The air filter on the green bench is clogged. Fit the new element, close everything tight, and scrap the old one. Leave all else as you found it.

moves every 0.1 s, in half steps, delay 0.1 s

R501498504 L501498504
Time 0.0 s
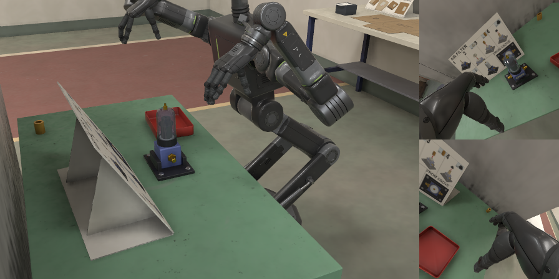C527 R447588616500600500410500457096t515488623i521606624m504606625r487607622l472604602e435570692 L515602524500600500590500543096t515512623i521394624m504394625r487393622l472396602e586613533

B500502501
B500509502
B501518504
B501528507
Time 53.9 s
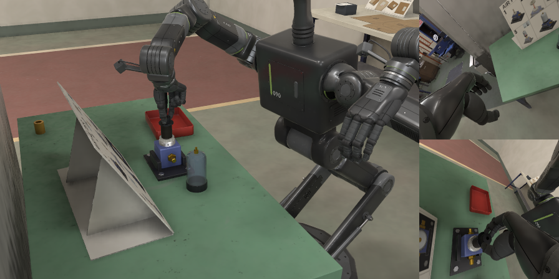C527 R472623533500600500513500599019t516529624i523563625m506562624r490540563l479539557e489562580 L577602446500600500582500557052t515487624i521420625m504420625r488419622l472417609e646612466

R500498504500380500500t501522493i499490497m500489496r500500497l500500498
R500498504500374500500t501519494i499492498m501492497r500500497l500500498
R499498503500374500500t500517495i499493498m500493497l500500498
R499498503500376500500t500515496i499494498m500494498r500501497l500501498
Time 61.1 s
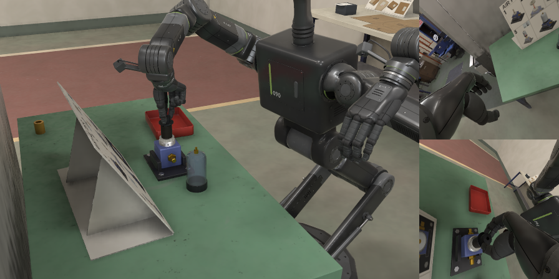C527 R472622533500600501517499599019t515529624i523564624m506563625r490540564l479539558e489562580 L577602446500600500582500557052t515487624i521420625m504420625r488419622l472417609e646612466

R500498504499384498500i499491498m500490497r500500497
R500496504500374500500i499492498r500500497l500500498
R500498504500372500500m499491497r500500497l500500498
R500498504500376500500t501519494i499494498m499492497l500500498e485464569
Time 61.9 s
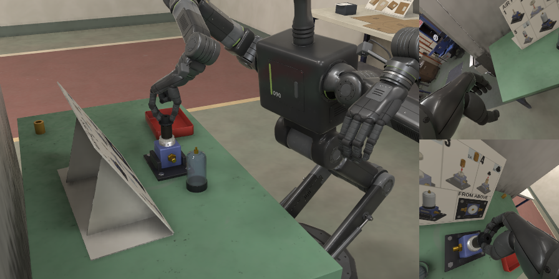C527 R472622533500600501401500517020t516529624i524564625m506563625r490541557l479541552e482553601 L577602446500600500582500557052t515487624i521420625m504420625r488419622l472417609e646612466

R499498503499374498500t500513496m500494497l500501499
R501498502500374500500t500512497i499495499m500495498r500501499
R501498504497380499500t499511497r500501499e456558600
R501498504497386499500t499510497i499496498
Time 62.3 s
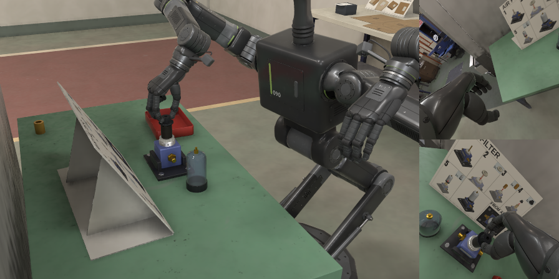C527 R472622533500600501421500438020t516529624i524565625m506563625r490542556l478542551e473558622 L577602446500600500582500557052t515487624i521420625m504420625r488419622l472417609e646613466

R501498502497414499500t500505499i500498499m500497499
R501498502497452499500t500499500i500499500m500499500r500499500
R501498502499508498500t500499500i500501500m500501500
R501500502499558498500t500498500i500501500m500502500e519462470
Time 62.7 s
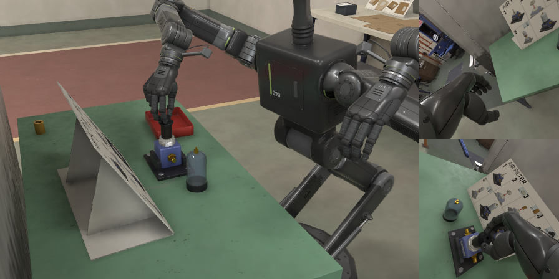C527 R472622533499600500459500409022t516528624i524566625m506564626r490542556l478542551e468567634 L577602446500600500582500557052t515487624i521420625m504420625r488419622l472417609e646613466

R503500503500594500500t500498500i500502500m500502500
R501498502500612500500t500497500i500503500m500503500
R499496503500622500500t500496500i500505500m500506499r500498502l500499501e547444397
R499498503500628500500r500499506l501498505
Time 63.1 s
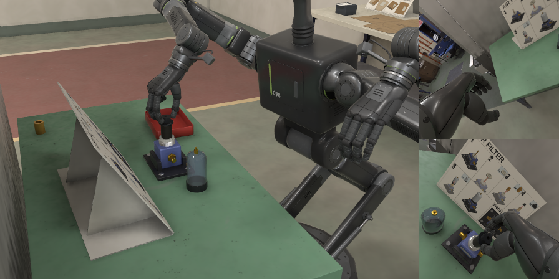C527 R472622533500600500414500448028t515525624i524568625m506567626r490541556l478542551e472559624 L577602446500600500582500557052t515487624i521420625m504420625r488419622l472417609e646613466

R499498503501628502500m500503500r500499505l500499504
R501498502501628502500r500500504l500499503e549486386
R501498502500628500500r500500502l501498503
R501498504500628500500r500500502
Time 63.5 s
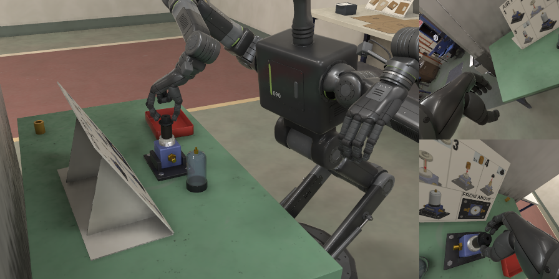C527 R472622533500600500404500529034t515523624i524572625m506572625r490540562l478540555e481553604 L577602446500600500582500557052t515487624i521420625m504420625r488419622l472417609e646612466

R501500504502628499500r500500502l501499503
R499500503502626499500r500500502e519538425
R501498502499626498500t500504500i500497500m500496500r500500503l500501502
R501498502500624500500t500505500i500496500m500495500r500500502e514532452
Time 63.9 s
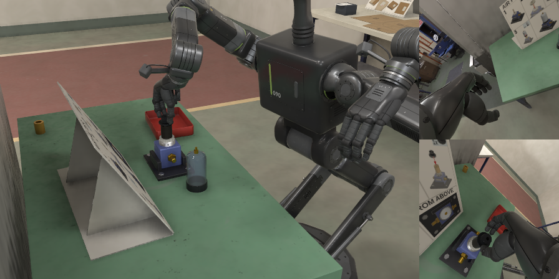C527 R472622533500600500450500587034t515523624i524572625m506572625r490540564l479538558e486557587 L577602446500600500582500557052t515487624i521420625m504420625r488419622l472417609e646612466

R501498504500612500500i500496500m500495500e519518459
R499498503500568500500t500504500i500496500m500495500
Rt500499500i500496500m500496500
R501498504500504500500i500496500
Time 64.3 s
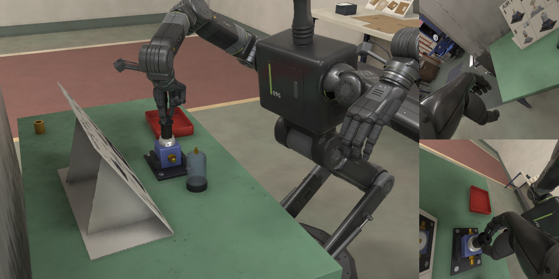C527 R472622533500600500519500598024t515527625i524566625m506565626r490540566l479539560e489561580 L577602446500600500582500557052t515487624i521420625m504420625r488419622l472417609e646612466

Rt500507499i500499500m500497499r500500499
Rt501515496i499496498m500494497r500500497l500500497
R501498502499498498500t501516496l501500497
R501498504499466498500i499495499m500494497r500500497e496498506
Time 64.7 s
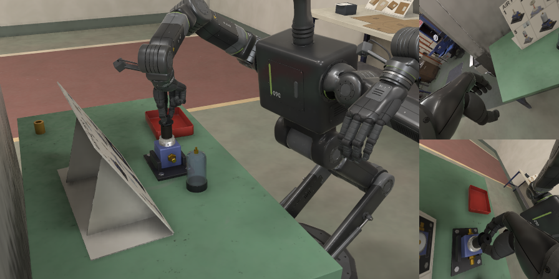C527 R472622533500600500520500598020t515529624i524564625m506564625r490540564l479539558e489562580 L577602446500600500582500557052t515487624i521420625m504420625r488419622l472417609e646612466

R500498506500422500500i499495499m500493497r500500497l501501497e489490523
R500496506498388501500t501514496r500500497
R500496504498376501500t501516495i499494498m500492497r500500497l500500498
R500498504500374500500t500518494i499493498r500500497l500500498
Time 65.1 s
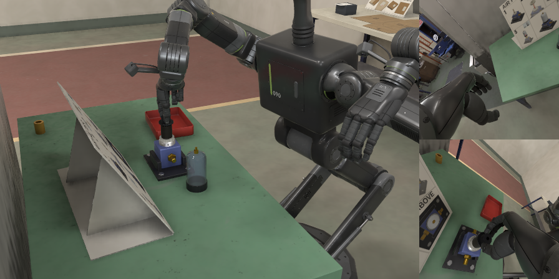C527 R472622533500600500479500598020t516529624i523564625m506563625r490540561l479540555e487560584 L577602446500600500582500557052t515487624i521420625m504420625r488419622l472417609e646612466

R501498504501374502500t500519494i499492498m500491497l500500498
R501498502500374500500i499493498r500501498l500501498e479472576
R499498503500376500500t500518495r500501498l500501498
R500498504500376500500
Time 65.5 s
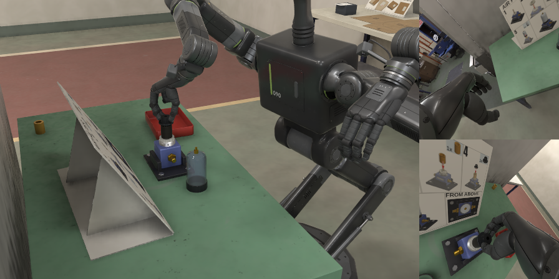C527 R472622533500600500408500540019t516529624i523564625m507563625r491540558l479540553e484553596 L577602446500600500582500557052t515487624i521420625m504420625r488419622l472417609e646612466

R501498504500376500500t500517495m499492497r499501499l500501499e456510606
R501498504500374500500t499515495i500494498
R501498504499376498500t499514496m499493497r499502499
R501498504497380499500m500493497e455556602
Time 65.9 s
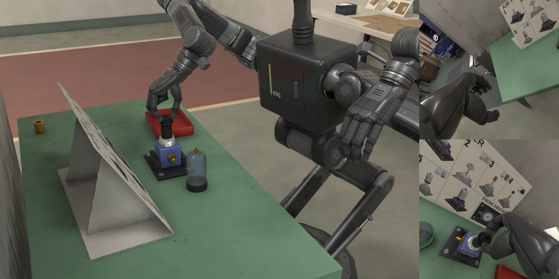C527 R472622533500600501409500460019t516529624i524564625m506563625r490541557l478541551e476555616 L577602446500600500582500557052t515487624i521420625m504420625r488419622l472417609e646612466

R501498504497386499500
R501498502497408499500t499507498i499497499m500496498
R501498502499442498500t500501500i500499500m500499500r500499500
R501498502499494498500t500499500i500501500m499500500
